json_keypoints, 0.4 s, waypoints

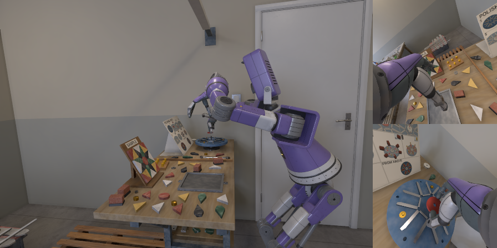R 398 -575 137, 0 0 -100, 10 -99 0, 25, tips 17 19 107, 17 73 108, 6 45 65, -10 42 57. L 479 -79 343, 0 0 -100, -100 0 0, 96, tips 15 12 123, 21 -106 124, 4 -106 125, -13 -107 122. Base. Camera 482 1190 480, 6 -99 -15, -100 -5 -5
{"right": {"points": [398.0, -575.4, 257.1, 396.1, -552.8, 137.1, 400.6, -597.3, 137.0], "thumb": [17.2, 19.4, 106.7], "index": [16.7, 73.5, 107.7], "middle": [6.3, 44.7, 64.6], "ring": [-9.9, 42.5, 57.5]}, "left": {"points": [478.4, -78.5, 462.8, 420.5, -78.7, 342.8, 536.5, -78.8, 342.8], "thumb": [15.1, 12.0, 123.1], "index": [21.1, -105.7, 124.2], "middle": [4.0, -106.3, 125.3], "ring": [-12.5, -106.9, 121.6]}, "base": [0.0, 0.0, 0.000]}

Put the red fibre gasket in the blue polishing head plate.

{"right": {"points": [391.5, -606.2, 230.0, 391.7, -591.5, 110.0, 390.4, -621.0, 110.0], "thumb": [16.9, 25.3, 104.9], "index": [17.4, 68.3, 105.8], "middle": [6.3, 44.5, 63.3], "ring": [-9.9, 43.1, 57.0]}, "left": {"points": [478.7, -78.1, 462.7, 420.7, -78.2, 342.7, 536.7, -78.2, 342.7]}}
